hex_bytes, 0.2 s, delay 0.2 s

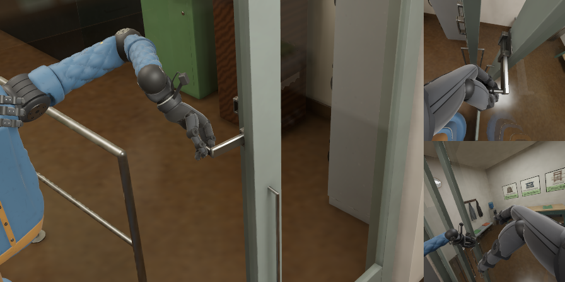R -493 776 1277, 65 51 56, 75 -33 -57, 96, tips 17 -13 122, 29 106 123, 6 107 125, -18 107 121. L -80 1020 1419, 25 62 -75, -55 -54 -63, 0, tips 17 -45 120, 24 -57 124, 6 -53 122, -13 -54 121. Camera 2415, -3 57 82, 100 6 0

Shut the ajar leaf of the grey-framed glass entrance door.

8017FE8018008008000008008008008008008008008008008008008007037EA70686283F7B2FFF800800800800800800800800800800800800
